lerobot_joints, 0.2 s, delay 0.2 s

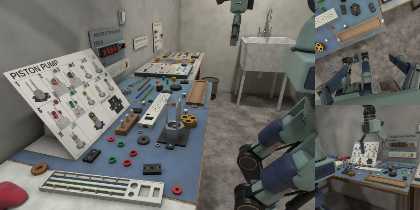R joints 37 4 -3 133 0 42 -40, 280 -204 243, 0 0 -100, 1 -100 0, 138. Torso joints 362. Base. Camera 237 710 368, 37 -82 -44, -92 -40 -3
{"j1.pos": 36.7, "j2.pos": 4.3, "j3.pos": -2.7, "j4.pos": 133.2, "j5.pos": 0.3, "j6.pos": 42.4, "j7.pos": -39.8, "grip.pos": 100, "t1.pos": 361.7, "forward.pos": 0.0, "left.pos": 0.0, "turn_left.pos": 0.0}

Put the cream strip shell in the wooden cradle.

{"j1.pos": 26.9, "j2.pos": 6.2, "j3.pos": 3.9, "j4.pos": 132.7, "j5.pos": -1.0, "j6.pos": 41.1, "j7.pos": -24.3, "grip.pos": 100, "t1.pos": 361.7, "forward.pos": 0.0, "left.pos": 0.0, "turn_left.pos": 0.0}
